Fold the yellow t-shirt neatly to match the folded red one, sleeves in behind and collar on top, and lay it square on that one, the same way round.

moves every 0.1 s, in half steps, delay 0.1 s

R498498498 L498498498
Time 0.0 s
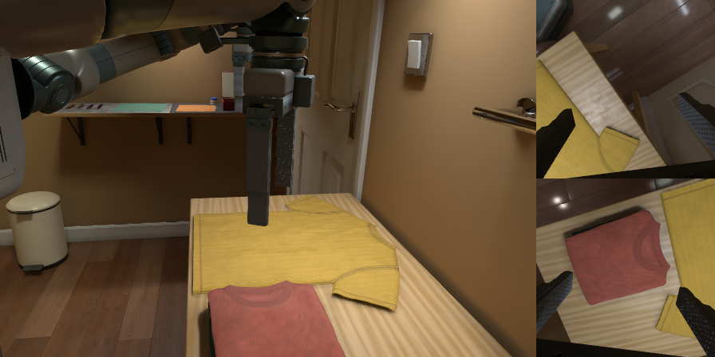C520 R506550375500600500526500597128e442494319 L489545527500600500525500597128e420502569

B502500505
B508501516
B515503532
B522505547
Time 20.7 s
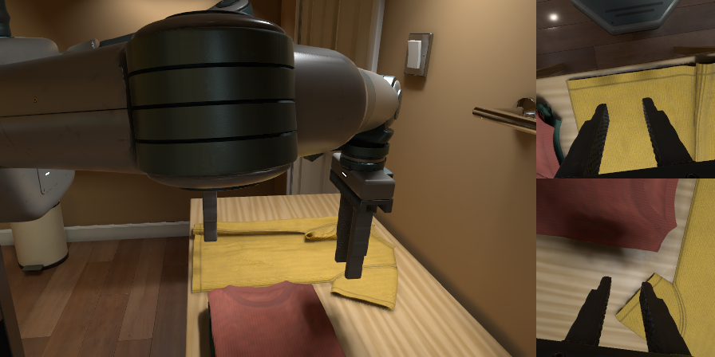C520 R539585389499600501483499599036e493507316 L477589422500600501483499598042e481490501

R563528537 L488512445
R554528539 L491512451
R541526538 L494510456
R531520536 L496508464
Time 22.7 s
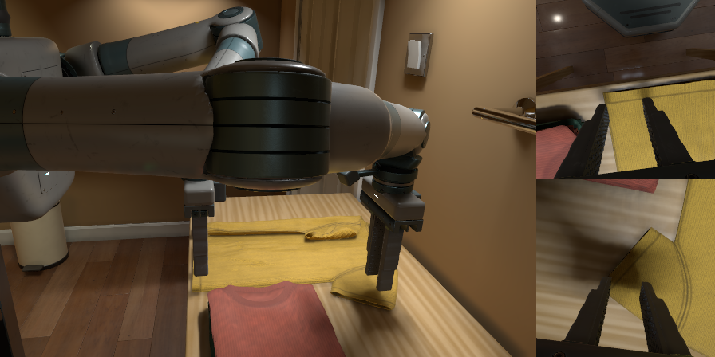C520 R554598399500600500483500598036e502514333 L475598407500600500483500598042e484496484

R497536503 L498536500
R498528502 L498528498
R498518502 L498516498
hold
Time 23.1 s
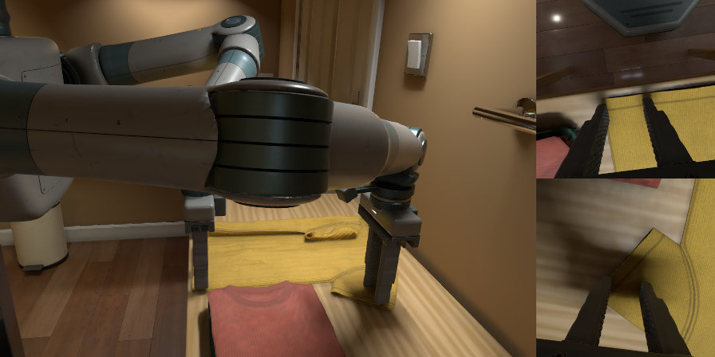C520 R554604399500600500483500598036e502518333 L475605407500600500483500598042e485500483

hold
L498500502
hold
hold
hold
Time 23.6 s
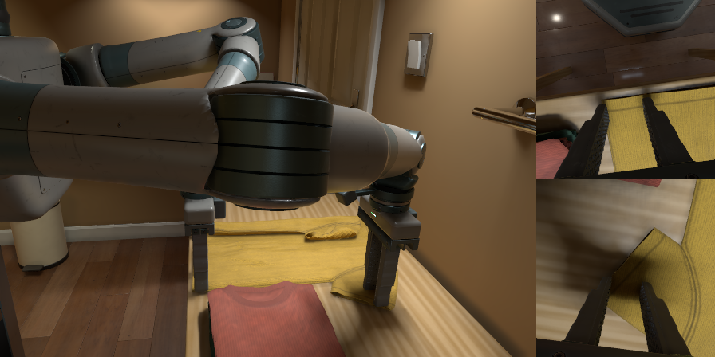C520 R554605399500600500483500598036e502519333 L475605407500600500483500598042e485501483

R498500500
R498502500 L498502500
R498506500 L498504500
R498506500 L498506500
R496508501 L498506502
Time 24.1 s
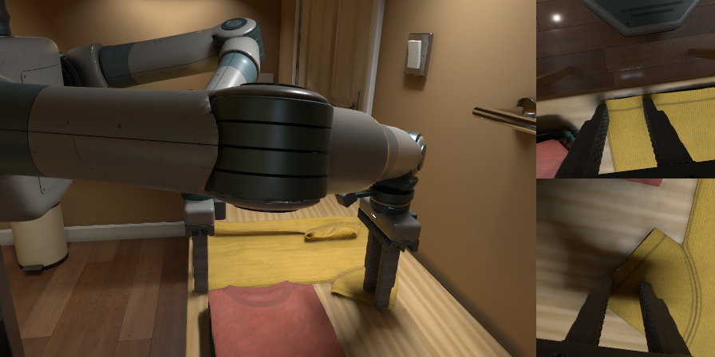C520 R554606399500600500483500598036e502519333 L475606407500600500483500598043e485501482

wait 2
L498504500
R497506503 L498502502
R497506505 L497502505
R497506505498500500495 L497504507498500498494
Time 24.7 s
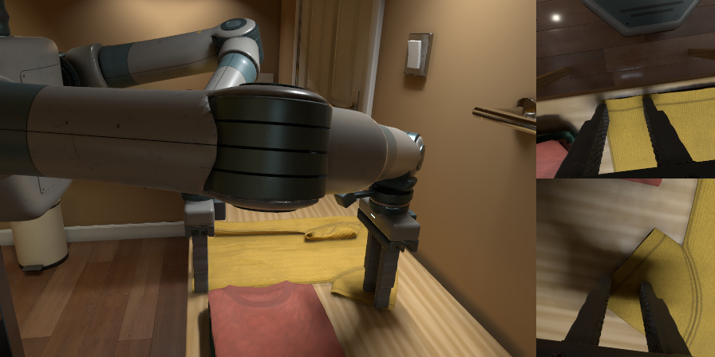C520 R554606399500600500483500598036e503519334 L475606407500600501483499598042e485502482

R495504507 L498504509
R496504509500498500492 L496502511500500500490
R495504507 L498504511
R495506507500500502497 L498504509500500500496
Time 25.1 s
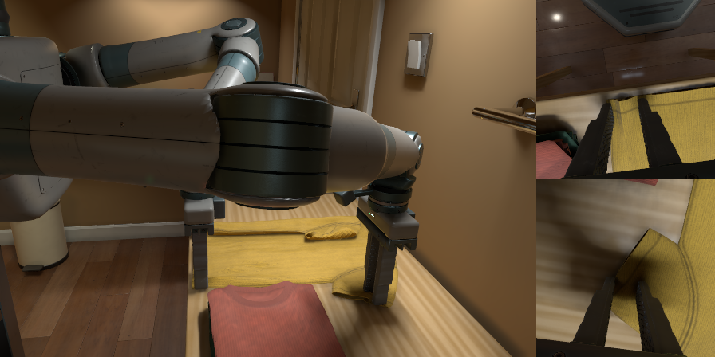C520 R554606400501600499482501598027e503519335 L475606408500600500483500598031e485501483

R495504507 L496502511
R495504507500500500495 L496504511498500498494
R495504507 L496504511
R495506507500500500496 L498504511500500500496
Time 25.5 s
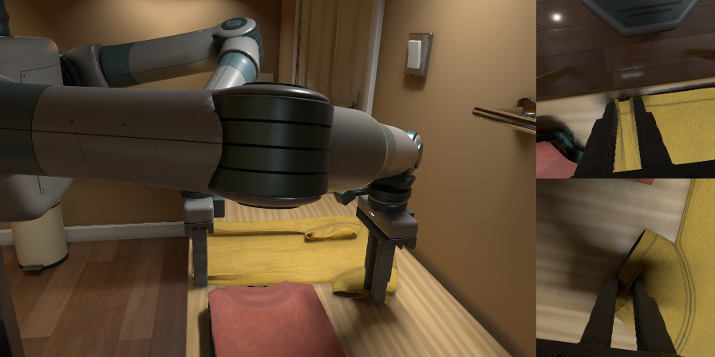C520 R554606401500600499482501598019e503519335 L474606409500600500483500598020e485501485

R495504507 L498504511
R496504509500500502496 L498504511500500500495
R494506511 L496502511
R494506510500500500494 L496504511500502500494
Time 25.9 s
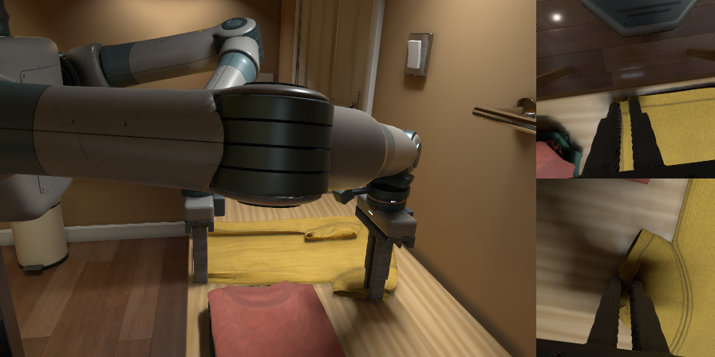C520 R554606402500600500483500598012e503519336 L474606410500600500482500598012e485501486

R495504507500500500494 L498504509500502500494
hold
R497506503
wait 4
R497504503
hold
R497506503
hold
hold
hold
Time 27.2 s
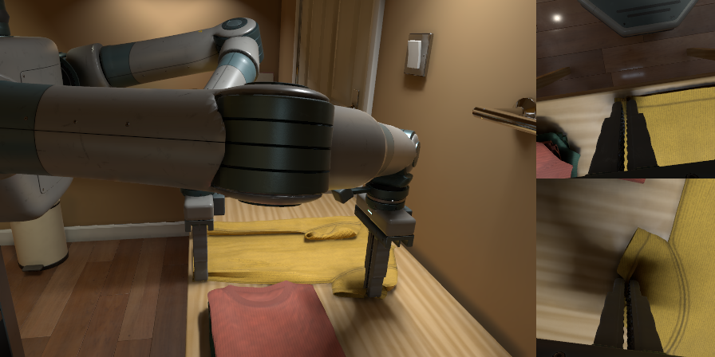C520 R554606402500600499483501598005e504519337 L474606411500600499483501599005e485501487

hold
hold
R497504503
hold
R497506503
hold
hold
hold
hold
hold
hold
R497504503
hold
R497506503
hold
hold
hold
hold
hold
hold
R497504503
hold
R497506503
hold
hold
hold
hold
hold
hold
R497504503
hold
R497506503
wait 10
R495498505 L497502505
R495490507 L497500505
R494484511 L497496507
R495478513 L497494507
R494472518 L497492507
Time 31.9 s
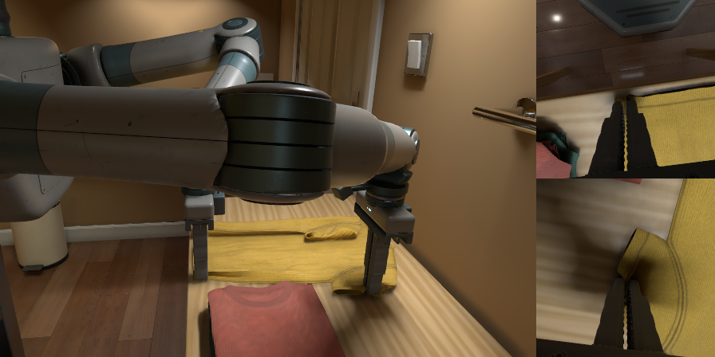C520 R553605404500600499483500598005e504519337 L474606412500600500483500599005e485501487

R494468520 L497492507
R495466522498500498500 L497490507496500499500
R495464522496500499500 L495490507491500498500
R493462526492500500500 L496488509487500497500
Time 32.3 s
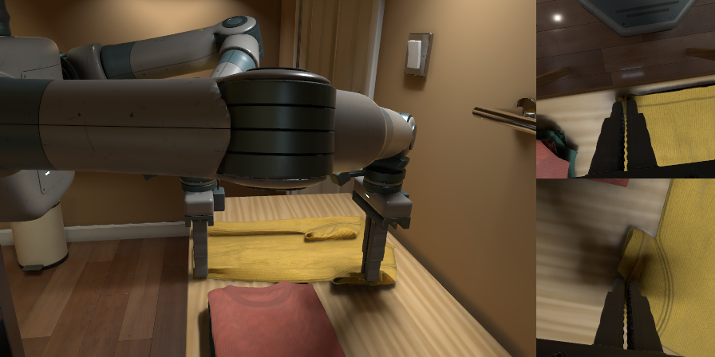C520 R553599407500600499483501598005e504516339 L474604413500600498483502599005e485500489

R492458530491500498500 L496488509483500498500
R491456535489500498500 L496486511483500498500
R492456537489500498500 L496486511481500498500
R491454541489500498500 L495486513481500496500
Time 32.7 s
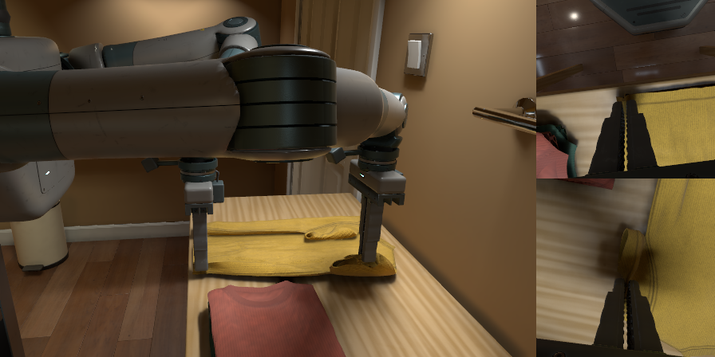C520 R552592412501600494482506598005e505512344 L474602414502599489483511598004e484500496

R491456543489500498500 L497488513481500496500
R489458545489500498500 L495488515481500496500
R488460548489500498500 L495488515479500496500
R489464552489500496500 L495488515479500496500
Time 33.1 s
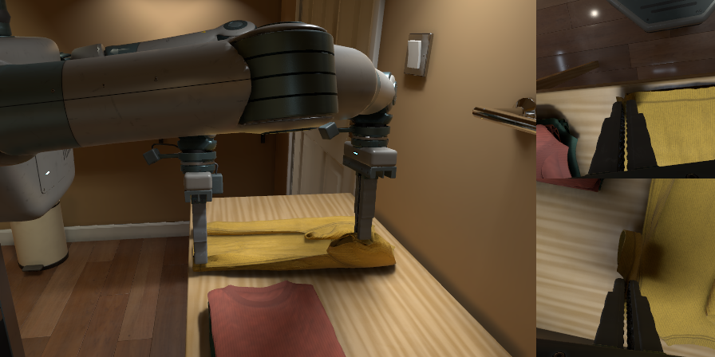C520 R550585419502599487483513598005e506507354 L473600416504597477484523596004e483501507

R489468554487500497500 L495490515479500496500
R488474556487500497500 L495492515479500496500e483522569
R488480556487500499500 L496492517479500496500
R487490554487500499500 L496494517479498496500
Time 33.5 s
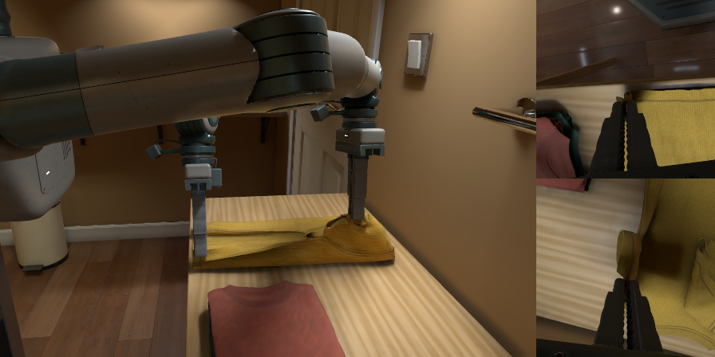C520 R549580429504598480483520596005e506504366 L473599419507593465484536592004e480505519

R487496554489500498500 L493496516479500496500
R487504554489500496500 L493500516479500496500
R489510554489500496500 L495500515479500496500
R489516552489500496500 L495502515479500496500
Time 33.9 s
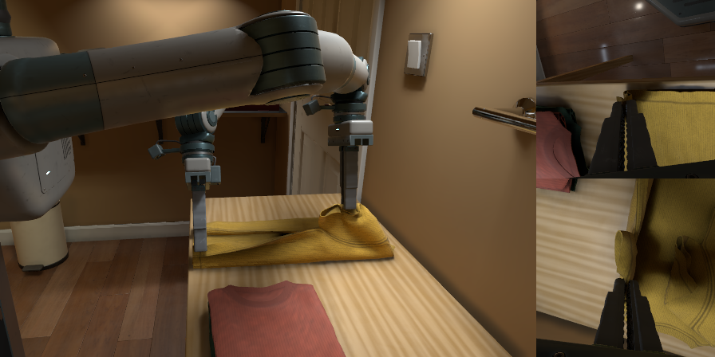C520 R547580438505596473483527595005e505503379 L472598422509588453485548587004e476511532

R488522550489498498500 L497502513479500496500
R490526547489498498500 L497504513481500498500
R491530545489500498500 L496506511481500498500
R491532541489500496500 L496508511481500496500
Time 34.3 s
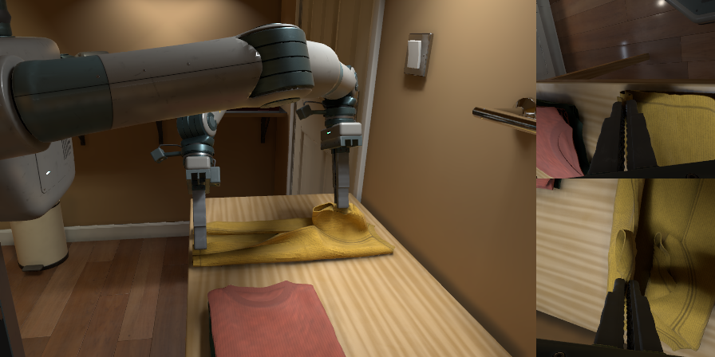C520 R545584448506594467483534593005e503507393 L472599425510581442486558580004e471519543

R490534537489500496500 L496508511481500496500
R491534533491500496500 L496508509483500496500e465540547
R492534530491500498500 L495506507483500498500e466534542
R493532526491500498500 L495506505485500497500
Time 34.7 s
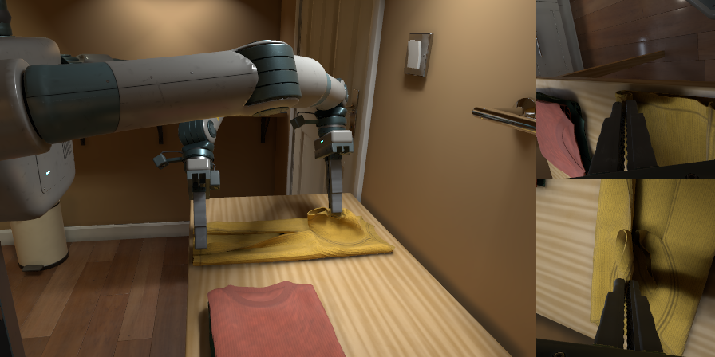C520 R544590454507592460484540590005e500512405 L472600427512574434487567573004e464528552

R493530524491500498500 L497506505485500497500
R495528522491500498500 L497506505485500497500
R494524518493500497500 L497506505487500499500
R495522513 L497504503491498498500
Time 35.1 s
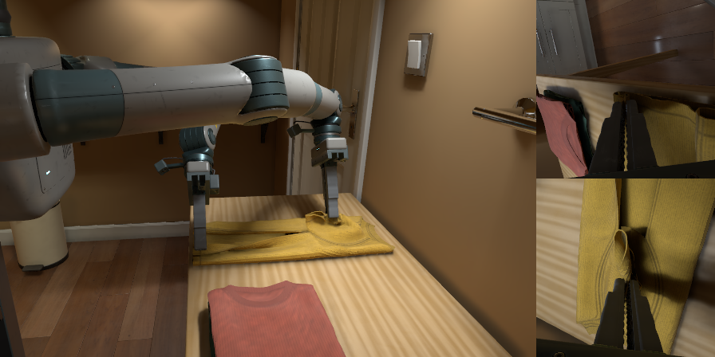C520 R543596459508589456485545588005e497518415 L471602428513567427489574566004e459534558

R496518511498498498500 L498504500494500499500
R496516509 L498502498
R495512507 L498502500
R497506505
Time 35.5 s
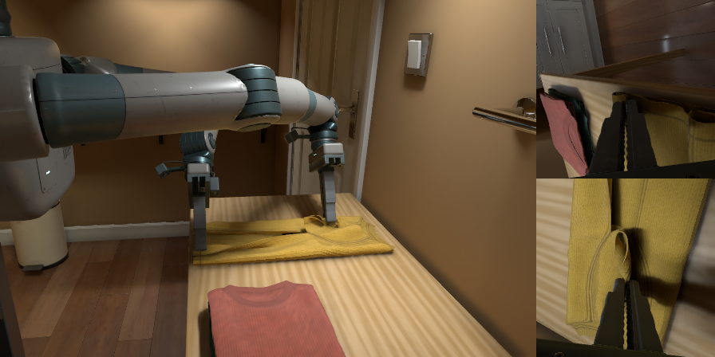C520 R543599461508588454484547587005e494522420 L471603429513564425489577563004e456537561

hold
hold
R497498497
hold
hold
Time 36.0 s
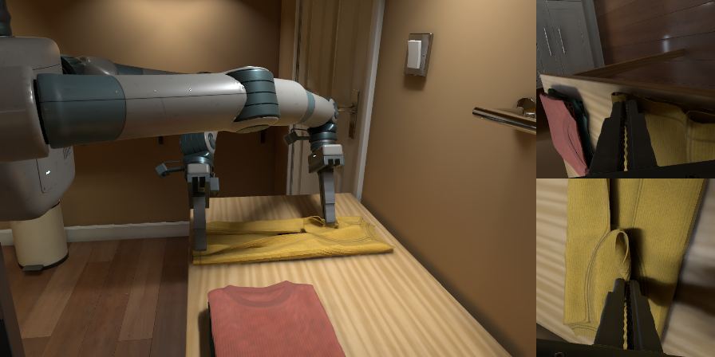C520 R543600462509588454484547587005e493523421 L471603429513564425489577563004e456537561

hold
R497498497 L499500496
R499498494 L499500494
hold
hold
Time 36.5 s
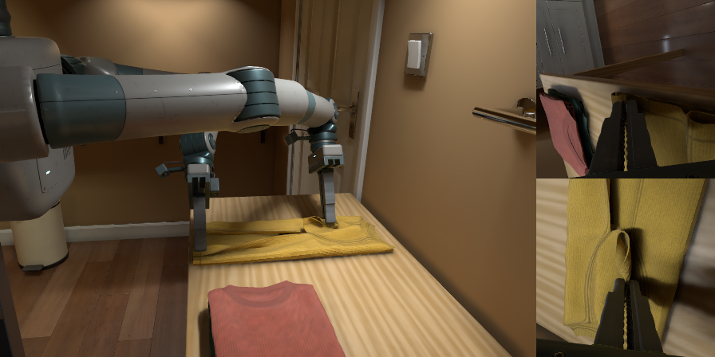C520 R543600462509588454484547587005e494523421 L471603429513564425489577563004e456537561

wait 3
R497496495
R497492495
R498488492498502500500 L499496496
R498486490496502501500
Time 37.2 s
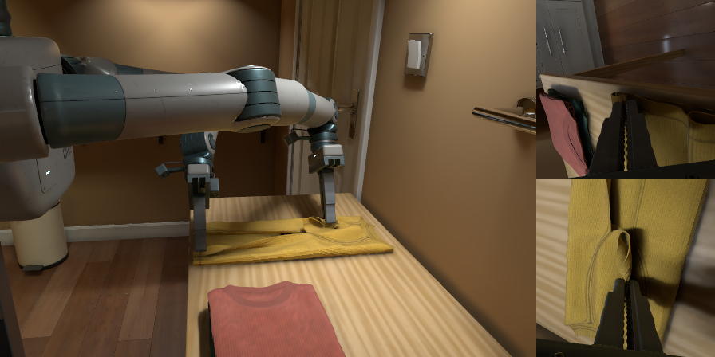C520 R543600461509588454484547587005e494522420 L471603429513564425489577563004e456538561

R499488488496502499500
R499490486496500499500 L497496497
R500496484494500499500
R500500484494500499500 L499498496
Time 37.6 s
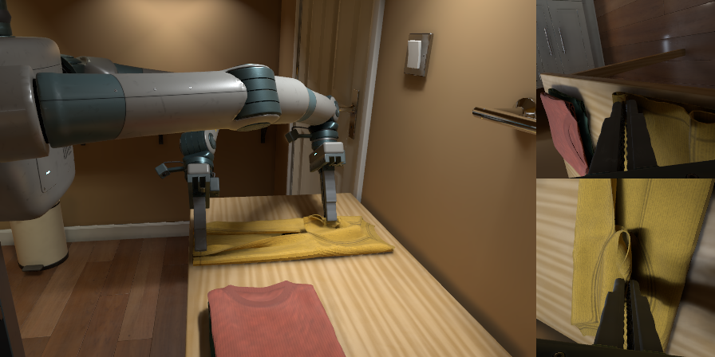C520 R543598460508587452485549586005e494522421 L471602428513564425489577563004e456537560

R499506486494500499500 L499500496
R499508488496500499500 L499502496
R498508490496500499500
R498506492
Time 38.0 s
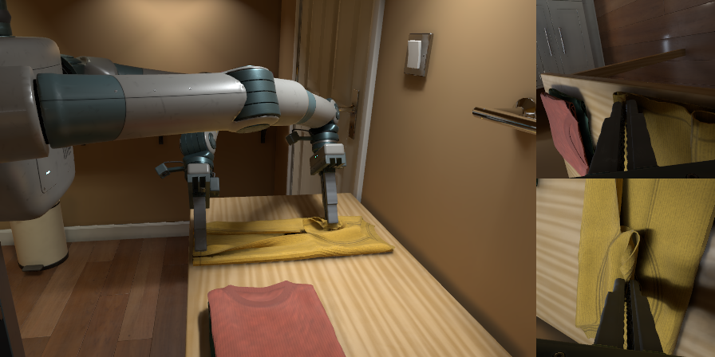C520 R543599458509585449485552584005e493523421 L471602428513564425489577563004e456537560

hold
hold
hold
R497498503
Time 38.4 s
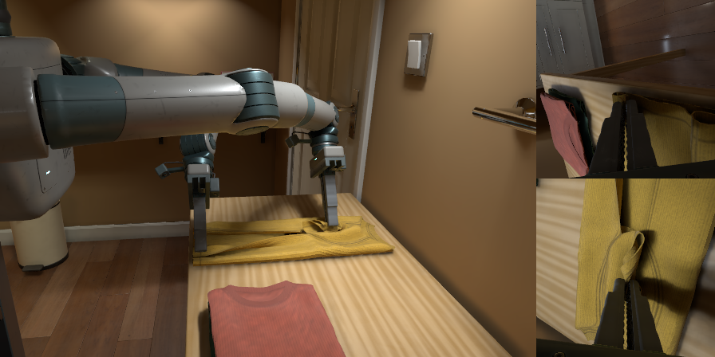C520 R543600457509585448485553583005e493524422 L471603428513564425489577563004e456538560

R496500511502500500500 L498500498
R495500515504500499500
R495502515
R496498509 L499498496
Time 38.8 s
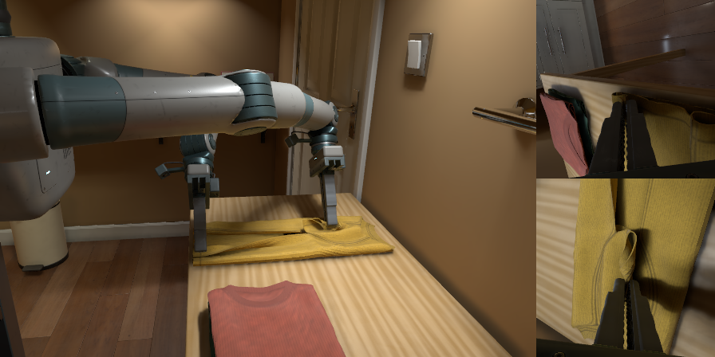C520 R543600460509585449485552584005e492524423 L471603428513564425489577563004e456538560

R496496501502500500514 L499494494502500500516
R498492490 L500488490
R500490484500500500519 L499484486500500500534
R500488482500500500500 L499484486
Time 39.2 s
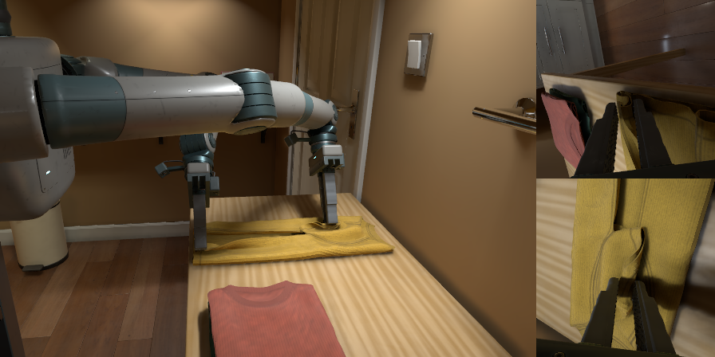C520 R543600460509586449486551585032e492524423 L472601427513564425489577563031e457537559

R500486484 L498490492
R498484492 L499488496e506482499
R498482498 L496486501502500500504e502480502
R495480505504500501500 L494484511506500499500e501464504
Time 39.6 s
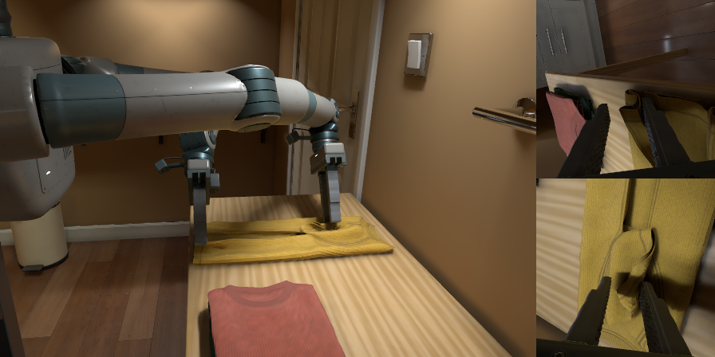C520 R544598458509586449486552584036e494522421 L472599426513564425489576563044e458536559

R494476510508500500500 L494480520510500500504
R494474511511500502500 L495474526515500501500
R495472513513500503500 L492472528517500504506
R495466515515500503500 L490468531519500504500
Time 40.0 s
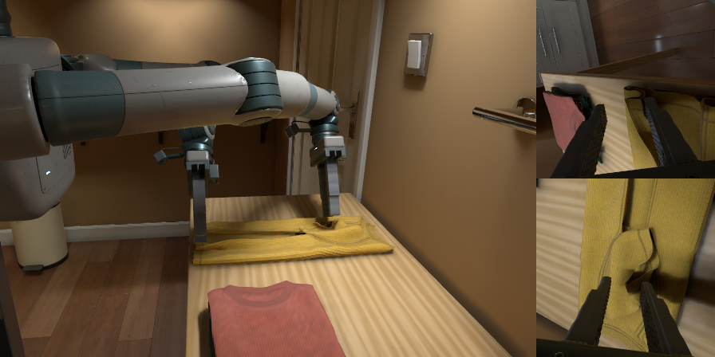C520 R543594460508588453485548587036e494519419 L471596430513569429488572568054e458528559

R496462517517500502500 L489466535521500504506
R494458520519500502500 L491462541523500503500
R494460520519500502500 L491462541524500505500
R495470513 L492472528
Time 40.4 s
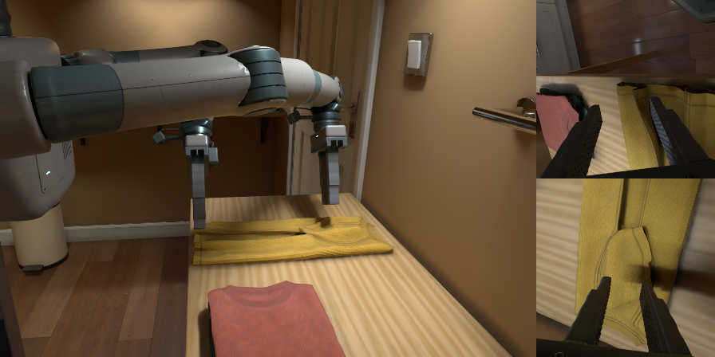C520 R542588464507592462484538591036e496514416 L470590437512578438487563576060e458514559

R495484505507500503500 L495486513509500502500
hold
hold
hold
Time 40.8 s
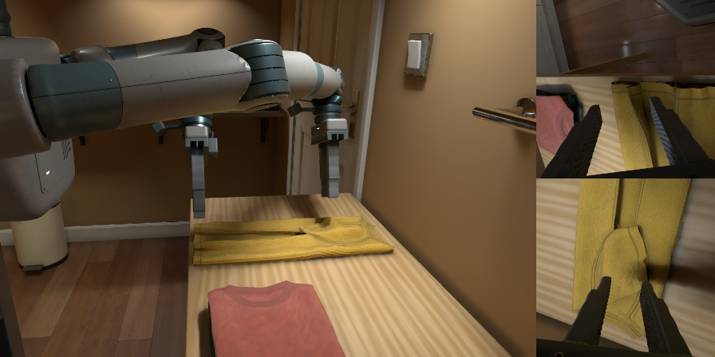C520 R542585465506594466484534593036e497512414 L469587440511581442486559580060e457505558

R497498497
L497498497
R499498496502504500500 L500498498502500500503
R500496492502510500500 L502500500504500501500
R501496487504516499500 L506500501508500500500e509478484
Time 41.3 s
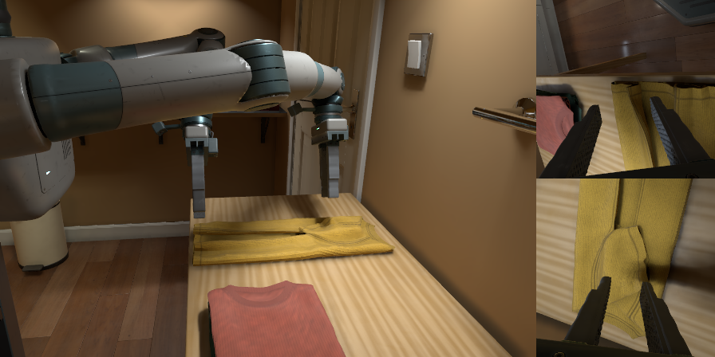C520 R542585465506594466484534593036e497512414 L469587440510581442486558580063e457505558

R500494484506520499500e506496489 L508502500511500502500e512472479
R502494481508524498500 L510500500513500501506
R502492479508528498500 L513500501513500501500
R504492479508530498500 L513502503515500503505
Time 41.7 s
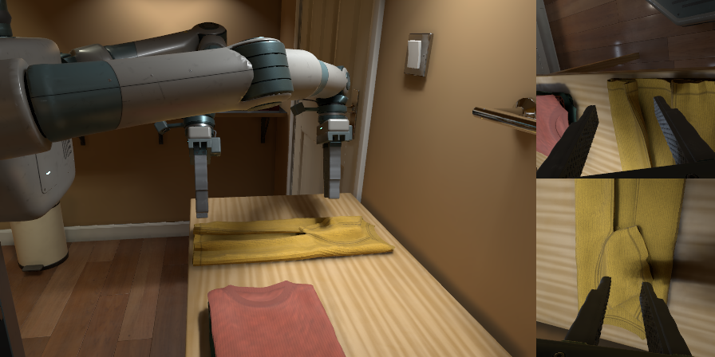C520 R543584463503595469495531595036e498511411 L471587440510584447485554583069e459501555

R504492479510532498500 L513504503515500503500
R505492476510536498500 L515506503517500502504
R506494472510538498500 L515506505517500502500
R506494472512540499500 L517506504519500502506
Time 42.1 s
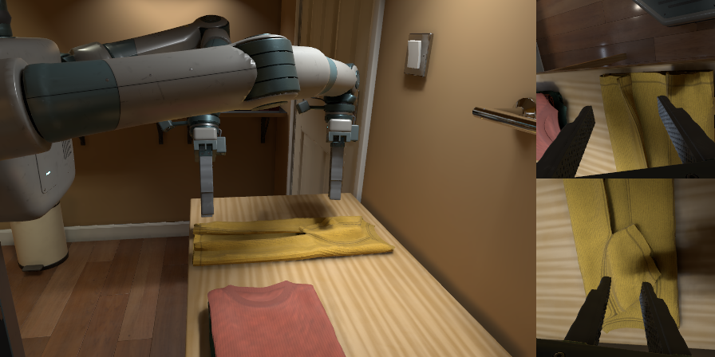C520 R544583460498597474514526595036e500510405 L473588441508589455484546587078e462496550

R506494472512540499500 L517508504519500504500
R508494472512542499500 L517510502519500504505
R508494470512542497500 L515512503521500504500
R507496468512544497500 L515512505521500502505e523480448
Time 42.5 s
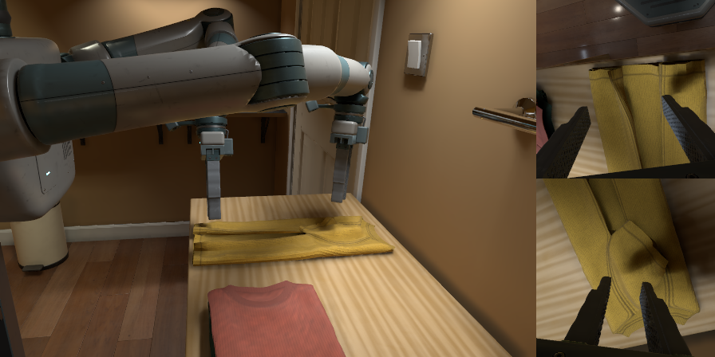C520 R546583455493598482538519591036e503509397 L477590442506593465483536592089e465492543

R508496470512544497500 L515514505521500502500e523480448
R508498470514544499500 L513514503521500504506
R508500472514544499500 L511516504521500504500
R510502471512544499500 L511516504521500504504
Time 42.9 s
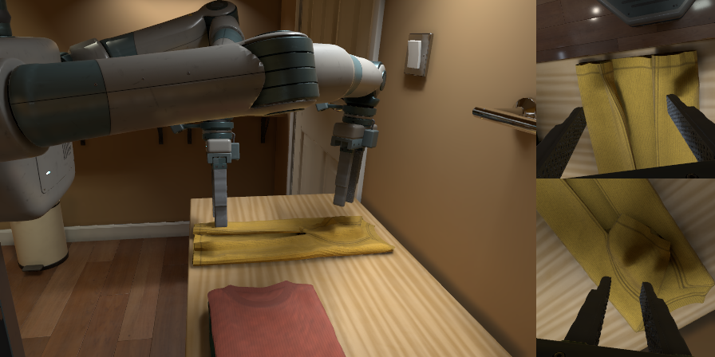C520 R547582450491599491561513579036e505509386 L480592443504597477483524596100e469488534

R510502471512544497500 L511516502519500502500
R510502473512542497500 L509516502519500502500
R509502474512540497500 L506518501519500502500
R509504476512538499500 L504518501519500502500
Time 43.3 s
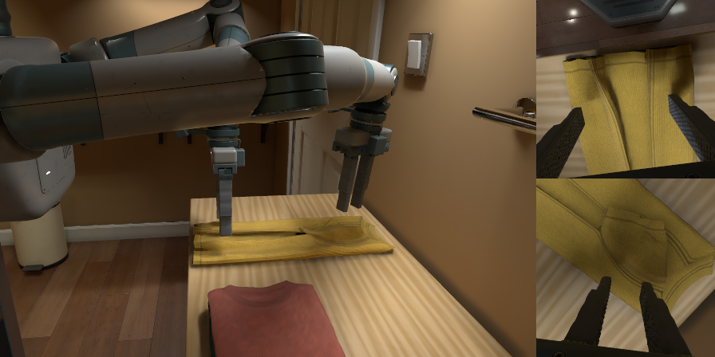C520 R550583445491600501580507560036e507509375 L482596444502599489483511598104e473487525

R509506477510538500500 L504518501517500502500
R508508480510536500500 L504516501513500501500
R508506482510534498500 L502516502
R507506484508530498500 L502514502
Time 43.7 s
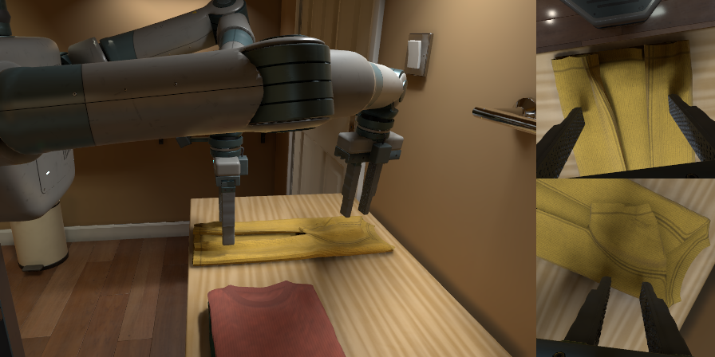C520 R552584441493599509591503541036e507510366 L483599444500600499483501598104e476487517

R507504486508528498500e498500472 L500514502
R506506489506524499500 L500512502
R504504489506522499500 L498510500
R500504492504516499500 L498506500
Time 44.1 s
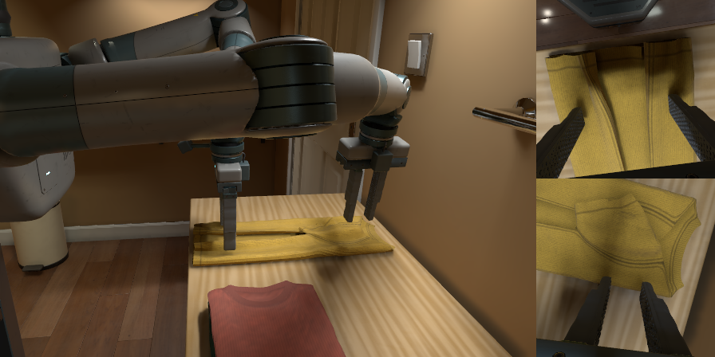C520 R553586439496599515597500524036e507510359 L484602444500600500483500598104e477489516

hold
L498500500
hold
hold
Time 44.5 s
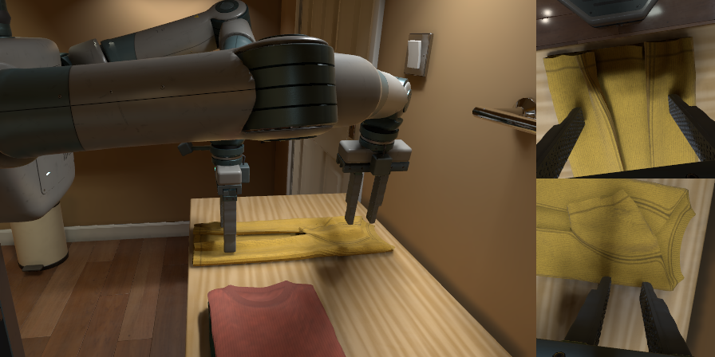C520 R554587438497598517599500517036e507510357 L484603444500600500483500598104e477490516

R498498500
hold
R498498502 L498498502
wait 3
R498498500
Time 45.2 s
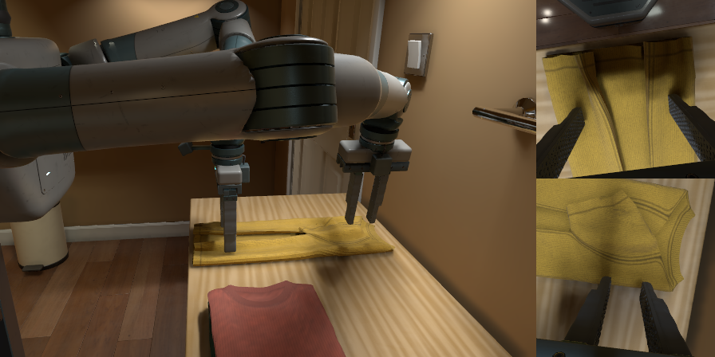C520 R554587438497598517599500517036e507510357 L484603445500600500483500598104e477490516

hold
L498500500
L498504500
L498510500
L498510500
hold
L498504500
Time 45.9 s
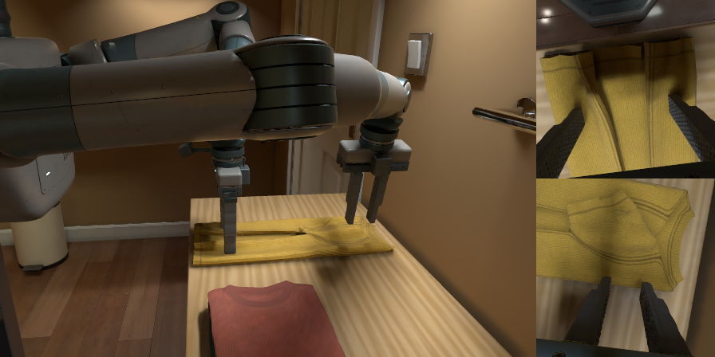C520 R554587438497598517599500517036e507510357 L484604445500600500483500598104e478491516

hold
L498502500
hold
L494500499
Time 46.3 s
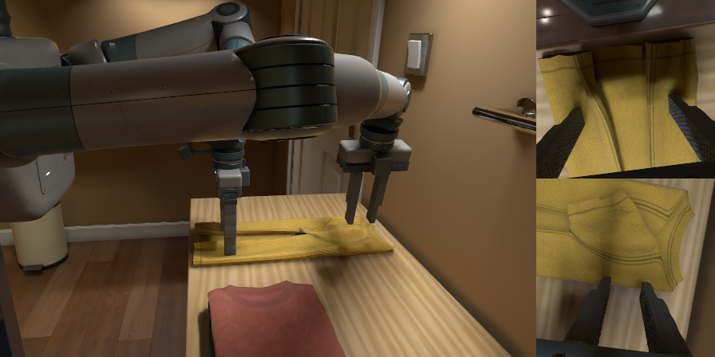C520 R554587438497598517599500517036e507510357 L484605445500600500483500598104e478491516

L489500498
L485500497
L483500496
L479500496
